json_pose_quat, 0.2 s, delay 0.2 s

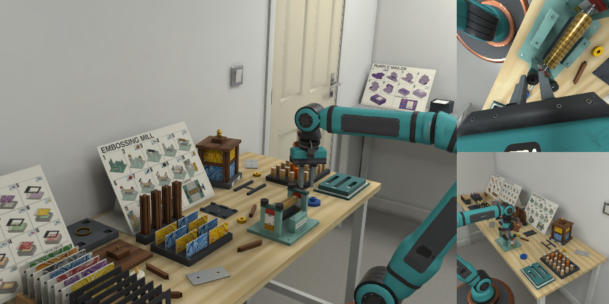R 339 -34 138, 0 0 -100, 84 55 0, 23. Base. Camera -57 1508 756, 38 -87 -31, -91 -41 2
{"arm": {"position": [0.339, -0.034, 0.138], "rotation": [0.000, -0.476, -0.880, -0.001], "gripper": 0.023}, "base": [0.000, 0.000, 0.000]}

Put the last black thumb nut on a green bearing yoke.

{"arm": {"position": [0.338, -0.035, 0.128], "gripper": 0.000}}
